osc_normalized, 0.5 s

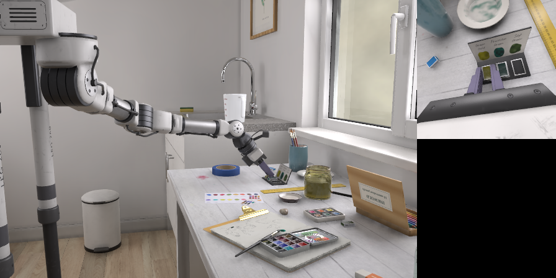R 834 474 24, 64 6 -77, 10 -100 0, 18. Base. Camera 482 -920 367, 9 99 -15, 100 -9 -1

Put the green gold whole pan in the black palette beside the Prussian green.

[0.000, 0.000, 0.000, 0.000, 0.000, 0.000, 0.40, 0.000, 0.000, 0.000]
